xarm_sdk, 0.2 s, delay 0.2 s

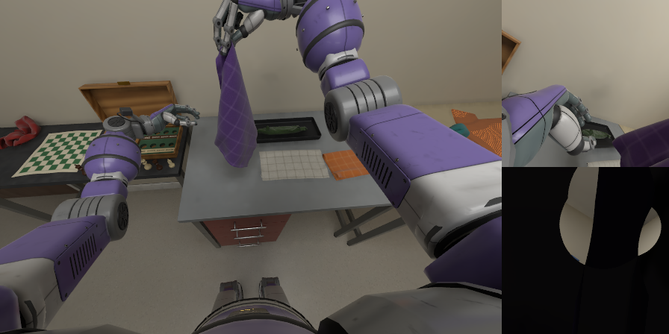R 505 14 1274, -16 62 -77, -19 74 64, 0, tips 15 48 124, 28 50 126, 7 52 126, -10 43 56. L 571 152 1037, -9 -96 -26, -100 9 0, 26, tips 15 -26 124, 24 -67 125, 6 -67 125, -10 -40 66. Base. Head -5 55. Camera 72 -6 1425, 57 -5 -82, -9 -100 0
right.set_servo_cartesian([504.7, 14.0, 1274.2, 140.1, 0.0, -165.9])
right.set_gripper_position(0)
right.move_thumb(15.4, 47.6, 124.4)
right.move_index(27.7, 49.6, 125.5)
right.move_middle(6.5, 52.3, 126.2)
right.move_ring(-9.9, 42.8, 56.1)
left.set_servo_cartesian([570.6, 152.1, 1037.1, 179.6, -74.9, -95.1])
left.set_gripper_position(228)
left.move_thumb(14.9, -26.2, 123.9)
left.move_index(24.0, -67.0, 125.0)
left.move_middle(6.1, -66.9, 124.9)
left.move_ring(-9.8, -40.4, 65.6)
base.move(0.0, 0.0, 0.0)
head.move(-4.9, 54.9)

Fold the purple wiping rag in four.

right.set_servo_cartesian([504.6, 13.9, 1274.4, 140.1, 0.0, -165.8])
right.move_thumb(18.4, 76.4, 109.8)
right.move_index(19.1, 35.3, 119.1)
right.move_middle(5.0, 38.2, 118.1)
right.move_ring(-9.8, 42.0, 55.8)
left.set_servo_cartesian([570.6, 152.1, 1037.2, 179.7, -74.9, -95.1])
left.move_thumb(15.0, -26.0, 124.0)
left.move_index(23.9, -66.6, 125.0)
left.move_middle(6.0, -66.4, 124.8)
left.move_ring(-9.8, -40.6, 65.2)
base.move(0.0, -0.2, 0.0)
